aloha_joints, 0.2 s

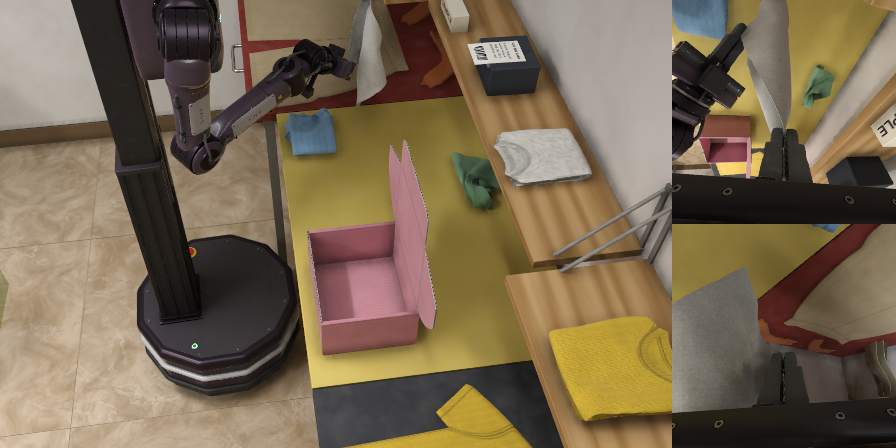R joints -8 -1 -36 109 -5 -53 -5, 452 112 204, 55 54 -64, -70 72 0, 2. L joints 101 56 -87 112 -66 14 66, 499 108 417, 21 -49 -85, 98 10 18, 3. Torso joints 877. Base. Camera 153 -1455 1397, 11 65 -75, 98 -17 -1
[1.759, 0.971, -1.522, 1.961, -1.156, 0.246, 1.158, 0.02, -0.134, -0.012, -0.629, 1.898, -0.094, -0.925, -0.086, 0.02, 0.877, 0.000, 0.000, 0.000]

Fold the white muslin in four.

[1.752, 0.975, -1.531, 1.967, -1.144, 0.237, 1.155, 0.05, -0.137, -0.011, -0.627, 1.883, -0.093, -0.906, -0.089, 0.00, 0.901, 0.000, 0.000, 0.000]
